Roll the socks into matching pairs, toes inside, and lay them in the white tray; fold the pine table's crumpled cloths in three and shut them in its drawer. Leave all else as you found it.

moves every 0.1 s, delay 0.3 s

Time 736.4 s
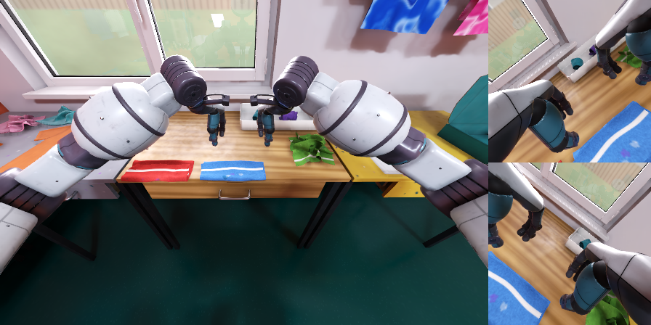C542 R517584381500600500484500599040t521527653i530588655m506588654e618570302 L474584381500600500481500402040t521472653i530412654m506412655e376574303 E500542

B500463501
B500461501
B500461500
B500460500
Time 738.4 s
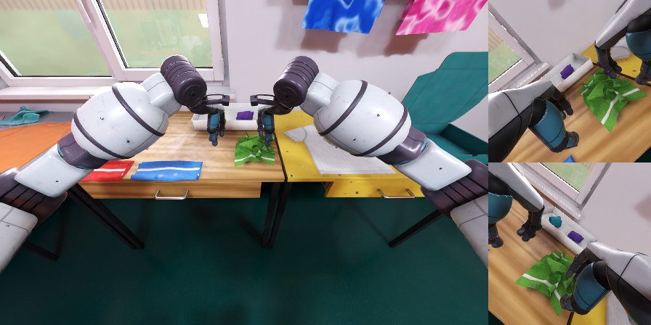C542 R517584381500600500484500599040t521527653i530588655m506588654e617570302 L474584381500600500482499402040t521472653i530412654m506412655e375574303 E500542

R505505495498497500500t500494500i500506500m500506500 L520505495498503500500t500506500i500493500m500494500
R509511493497495499500t500491500i500509500m500509500 L531510492497505501500t500510500i500490500m500491500
R511517491497493499500t500489500i500510500m500511500 L534516491497506501500t500511500i500490500m500490500
R511522492497492499500m500507500 L531523490497507501500
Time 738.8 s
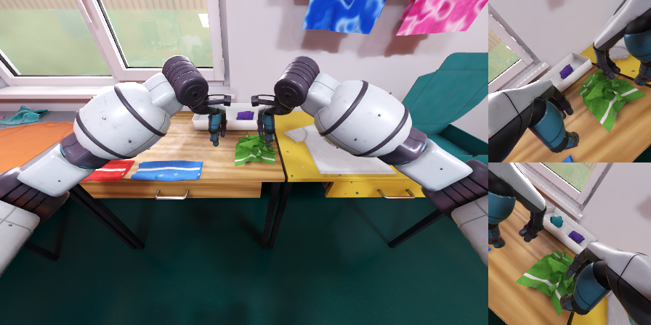C542 R518585380500600498482502598045t521526653i530591655m506591654e619570301 L478584380500600498480498402046t521475653i530409654m506409655e378574304 E500542

R510525492498492500500 L524527489498506500500t500504500
R508525494498494500500 L517526490498505500500e505511498
R506521495499496500500 L510522493499504500500e501508497
R503512498 L504512497
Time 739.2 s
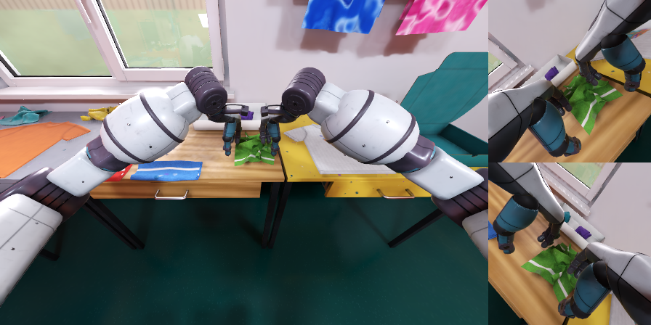C542 R522594376502600495471506596065t521515653i530600655m506601654e623573296 L490593376498600494471494404065t521485653i530399654m506399655e385579307 E500542

R501504499500499500500
hold
hold
hold
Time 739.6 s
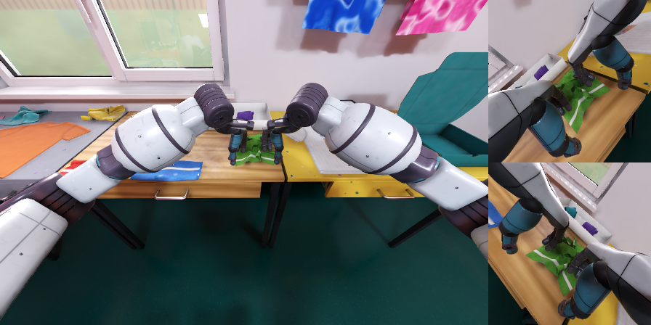C542 R524600375502600494467507594066t521515653i530601655m506601654e625576293 L493599374498600494468493406066t521485653i530399654m506399655e386581306 E500542

hold
R500506501 L500506500
R501511501 L500511500
R502515501 L500514500
R502514501 L500513500
R502514501e502502497 L500514499
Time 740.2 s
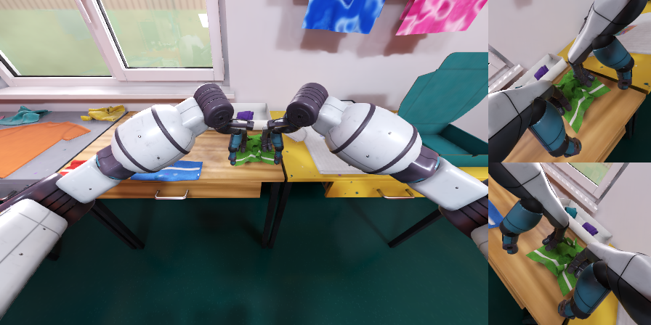C542 R524601375502600494467507594066t521515653i530601655m506601654e626577293 L493601374498600493468493406066t521485653i530399654m506399655e385583306 E500542

R502513501 L500513500
R501508501 L500508500
hold
hold
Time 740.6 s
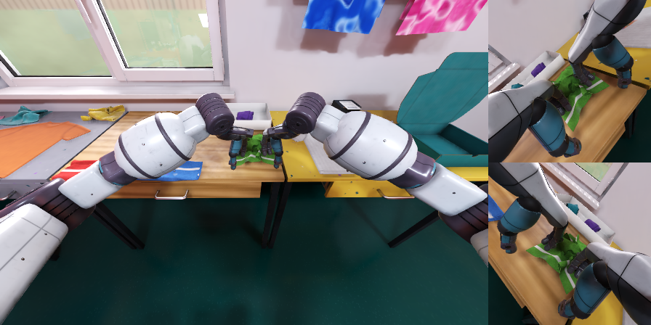C542 R525607375502600494467507594066t521515653i530601655m506601654e626578291 L493606374498600493468493406066t521485653i530399654m506399655e385585304 E500542

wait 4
R500501500 L500501500
L500502500
hold
L500502500
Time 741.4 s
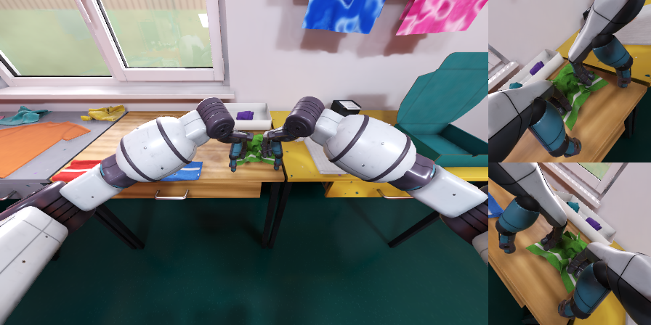C542 R525608376502600494467507594066t521515653i530601655m506601654e626579291 L493608374498600493468493406066t521485653i530399654m506399655e385586304 E500542

hold
hold
hold
R500501499 L498501499
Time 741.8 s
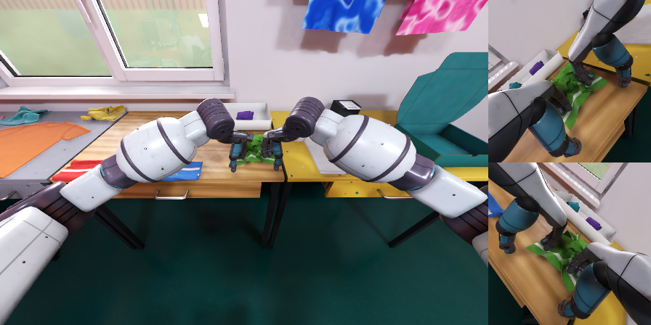C542 R525608376502600494467507594066t521515653i530601655m506601654e626579291 L493608374498600493468493406066t521485653i530399654m506399655e385586304 E500542

R501501498500499500500 L496501498
R501501495 L493502495
R501500493500498500500 L490502493
R501500490 L488501491
R501500489499498500500 L487501489
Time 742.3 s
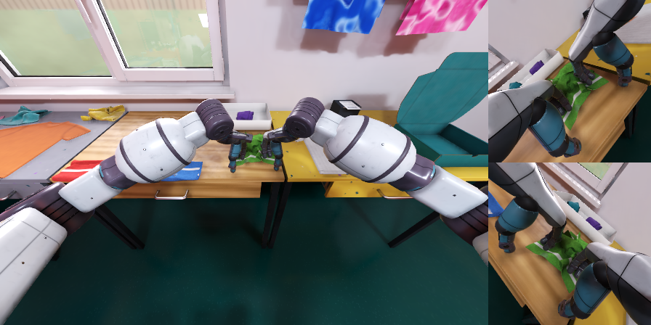C542 R525609375502600494466507594066t521515653i530601655m506601654e627579290 L492608373498600494468493406066t521485653i530399654m506399654e383586303 E500542

R501501488499497500500 L486501488
R501501488500497500500 L487501488m501500500
R500501487500498500500 L487501488
R501501486500498500500 L488501487
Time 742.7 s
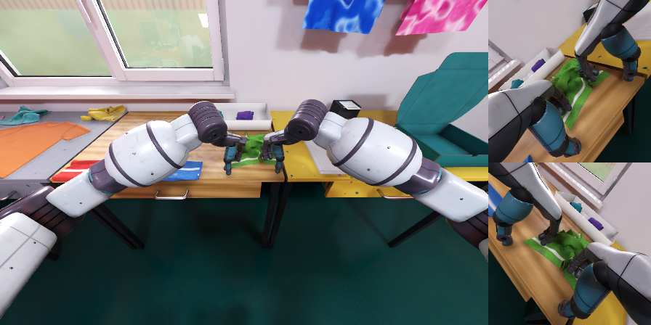C542 R525609371502600493464507593066t521515653i530601655m506601654e629579289 L487609370498600494468494406066t521485653i530399654m506399654e379586300 E500542

R501501485500498500500 L488502487
R501501485499498499500 L489501486m499500500
R500501484499497499500 L490501486
R500501484 L490501485
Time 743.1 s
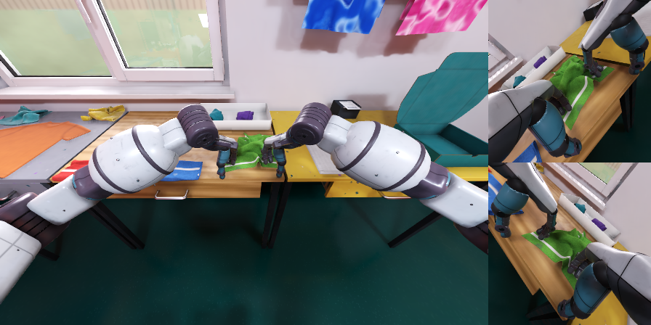C542 R526609365502600494461506592066t521515653i530601655m506601654e632579285 L481609364498600494468494406066t521486653i530399654m507399654e372587294 E500542

R500501484500498500500 L491501485
R500501485 L492501486m500500501
R500501487499498500500 L494501488
R500501490 L496502491m500501501
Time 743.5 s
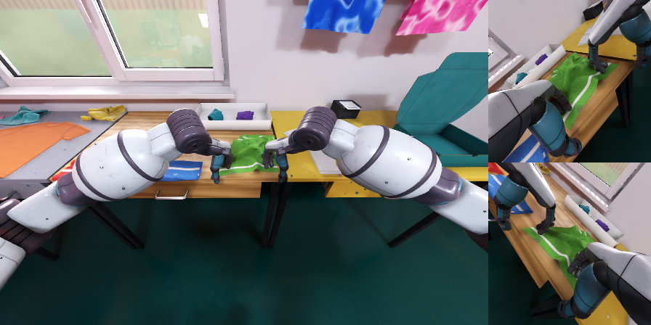C542 R526609358503600494458507590066t521515653i530601655m506601654e634579282 L477609358498600494468494406067t521486653i530399654m506398654e367586290 E500542

R500501493 L497502494
hold
Ri499500500 Lm500501500
Lm500501500
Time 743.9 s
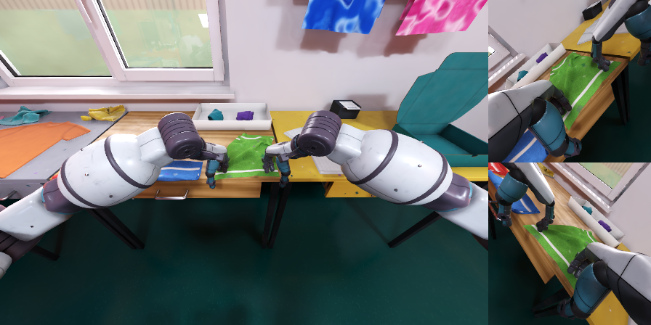C542 R526609353503600494456507589066t521515653i530601655m506601654e636579280 L475609354498600494468494406067t521486653i530399654m506398655e365586287 E500542

hold
Lm500501500
hold
R500498501500501500500
R499494503500502500500i501500500
R498492505500504500500
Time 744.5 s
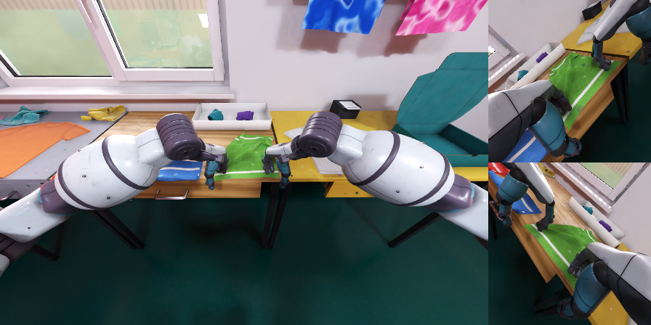C542 R526609353503600494456507589066t521514653i529601655m506601654e636579280 L474609353498600494468494406066t521486653i530399654m506399655e364586287 E500542

R498495508499505500500
R498499509499506500500
R498501509500506500500
R498504507501506500500
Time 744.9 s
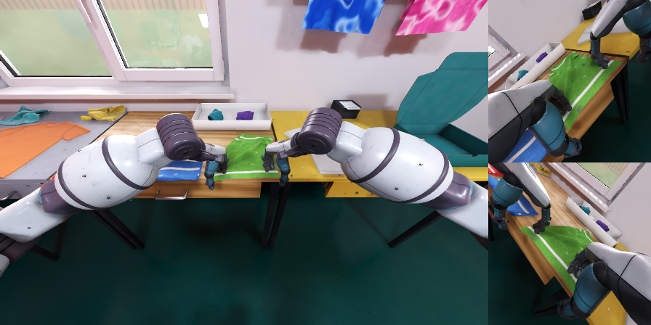C542 R525607355503600493460507592066t521514653i530601655m506601654e634579282 L474609353498600494468494406066t521486653i530399654m506399654e364586287 E500542

R498507504500506500500
R498508502500505500500 Lm500499500
hold
R500501500
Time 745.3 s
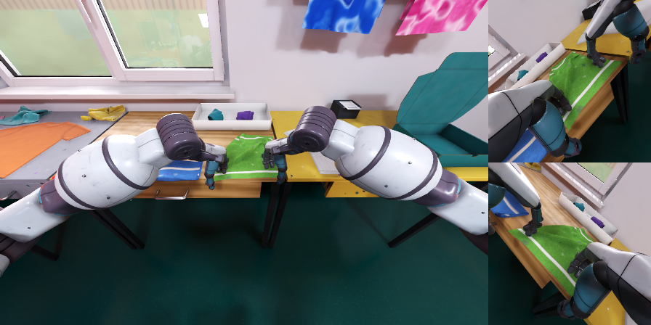C542 R524608358502600493469507595066t521514653i530601655m506601654e632581284 L474609353498600494468494406066t521486653i530399654m506399654e364586287 E500542

hold
Rm500501500
R500501500
Li500500501
hold
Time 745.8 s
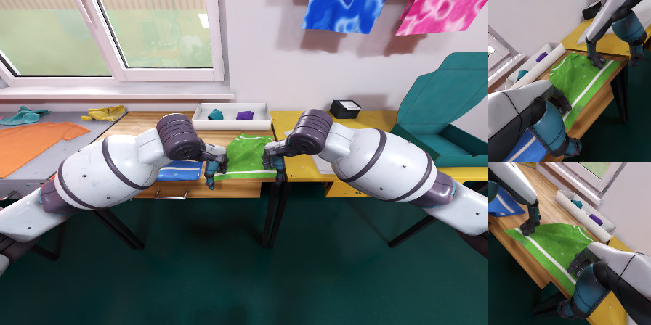C542 R524609358502600493471507595066t521514653i530601654m506601654e631581285 L474609353498600494468494406066t521486653i530399655m506399654e364586287 E500542

hold
Rm501501501
hold
Ri499500500 L501501501
R500502500
Li500499499
Rm500501500 L500501500
Ri501500500
L500501500
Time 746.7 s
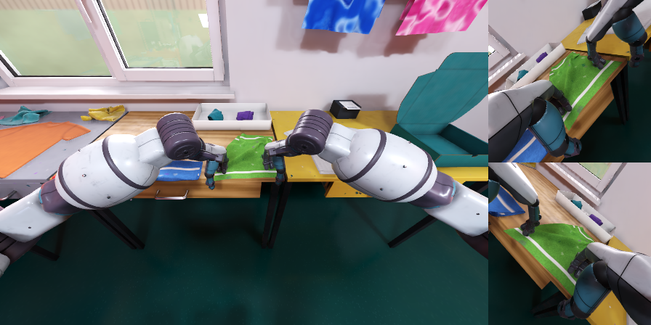C542 R524609358502600494471507595066t521514653i529601654m506601655e632581284 L474609353498600494468494406066t521486653i530399655m506398654e365586287 E500542

Lm500501500
R500501499m499501500 L500501499499499500500
R500501497 L501501498
R500501493 L502501496500498501500i500501500
R500501490 L502501494500496501500
R499501489m500499501 L502501493499496500500
R499501489 L502501493499496500500
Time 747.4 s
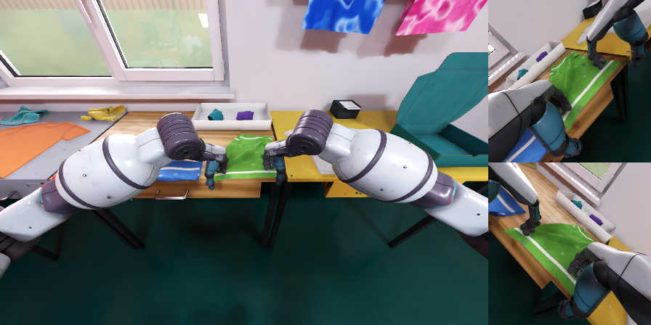C542 R524609357502600493471507595067t521514653i530602654m505602654e632581284 L475609352498600493469493405067t521486653i530398654m506399654e365587287 E500542

R500501490499499499500 L502501494500496500500i500500501
R500501492 L501502495m500500501
R500501495 L501502497499499500500
L500502499
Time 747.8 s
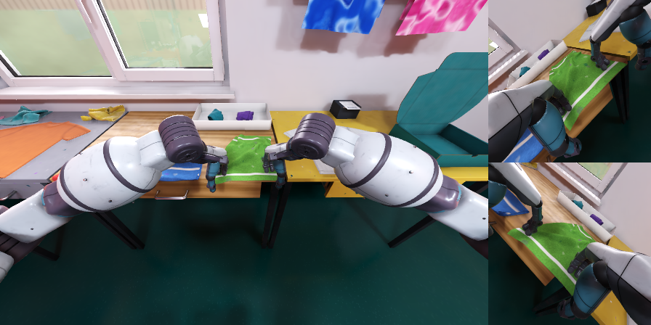C542 R524609352502600494471507595067t521514653i530602654m505602655e633582282 L475609350498600493475493404066t521486653i530399654m506399654e366588288 E500542

Rm501499500 Li501502500
hold
Rm501499499 Lm500501500
hold
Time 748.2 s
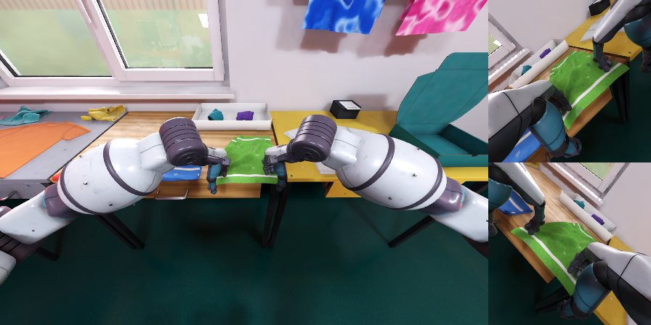C542 R524609351503600493470507595067t521514653i530602654m506601655e633582282 L476609349498600493476493403067t521486653i530399655m506398655e366588288 E500542

Li500501499
Rm499500500
R500500500501501501500i499499500m499501500 L500501500500499500500
R500497499503501501500 L500498499503499500500i500499500
R500495498506502502500 L500495498506499499500
R499494496510503503500 L501493497509499498500
R497495494512504504500 L501494497512498498500
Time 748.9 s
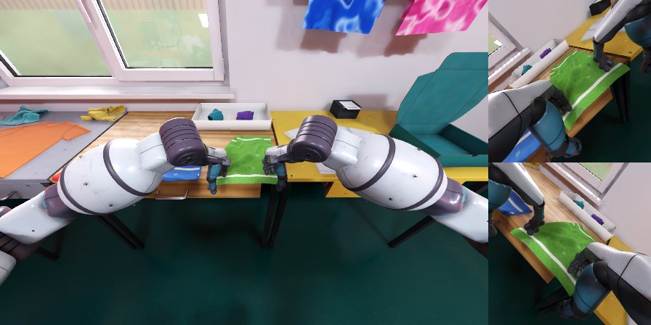C542 R524609351502600494471506595066t521514653i530601654m506601654e633582282 L476609348499600494477494403066t521486653i530400654m506399655e366588288 E500542

R496496493515505504500i501500500 L502497496515498497500
R496499492516504504500 L502499496517498497500
R495500492517504504500 L502500496517498497500
R495500492518503504500e505513483 L504500496517498497500e493510483
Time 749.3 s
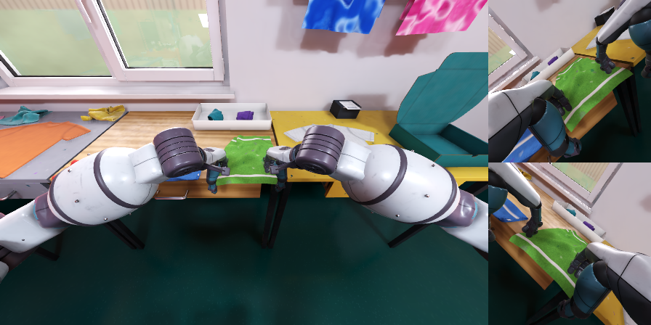C542 R523607349497599512476488596066t521514653i529601654m506601654e636585276 L476606348502599512480512403066t521486653i530399654m506399655e363590283 E500542

R495500493518503503500 L505500496518499497500
R495500494517503503500 L506500495518500497500
R495501494517502503500 L506500495518500497500
R496502494518502503500 L505502496518500497500
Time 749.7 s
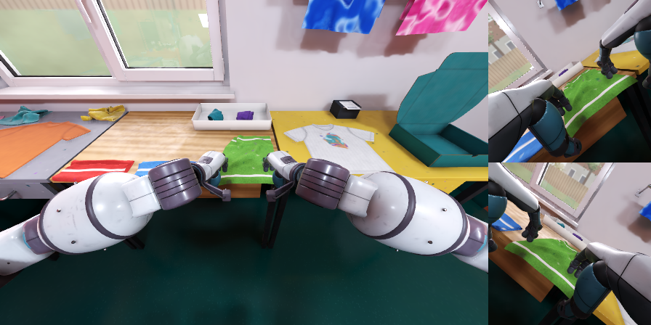C542 R520606347493593536482463591066t521514653i530601654m506601654e638590269 L478605347506593536483537408066t521486653i530399654m506399655e360595276 E500542

R498504496518501503500 L504504497518500497500
R499509498517501503500e503516476 L502509498517500498500e495514476
R501519501516500502500e503515475 L500519500516500498500e496514474
R501525502514500502500e501517475 L499525502514501498500
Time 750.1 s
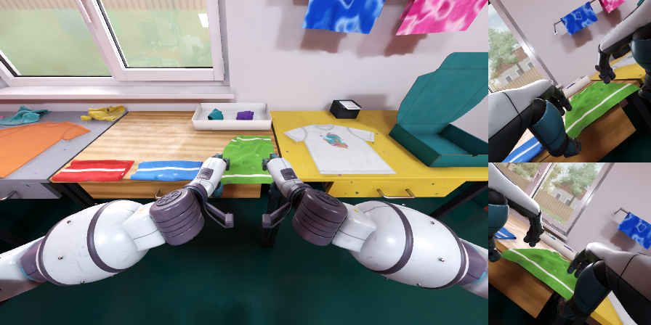C542 R519605346490582556487443581066t521514653i530601654m506602654e638597263 L480605347510582556485557419066t521486653i530399654m506399655e360600269 E500542

R501525502511500502500e499516479 L499525503511501498500
R501518502508500501500 L499518502507500499500
hold
L500503501501500500500
